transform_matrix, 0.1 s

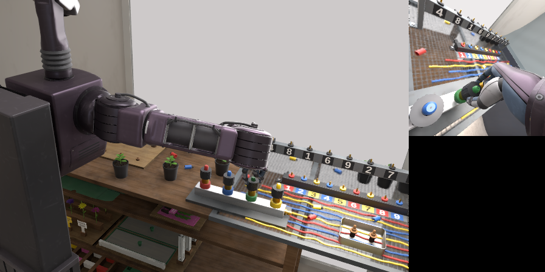R 455 -364 117, 0 1 -100, 74 -67 0, 19, tips 12 18 104, 13 61 105, 6 37 53, -8 34 48, -18 34 44. Base. Camera -483 -734 773, 77 46 -45, 53 -84 5
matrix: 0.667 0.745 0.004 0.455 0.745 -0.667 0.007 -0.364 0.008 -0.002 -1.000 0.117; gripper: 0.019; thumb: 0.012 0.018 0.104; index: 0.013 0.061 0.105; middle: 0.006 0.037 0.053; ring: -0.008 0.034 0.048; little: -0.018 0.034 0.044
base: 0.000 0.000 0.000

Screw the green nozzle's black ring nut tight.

matrix: 0.846 0.533 -0.002 0.455 0.533 -0.846 0.000 -0.363 -0.002 -0.001 -1.000 0.117; gripper: 0.003; thumb: 0.015 0.033 0.101; index: 0.015 0.045 0.101; middle: 0.006 0.038 0.053; ring: -0.008 0.035 0.047; little: -0.018 0.035 0.043
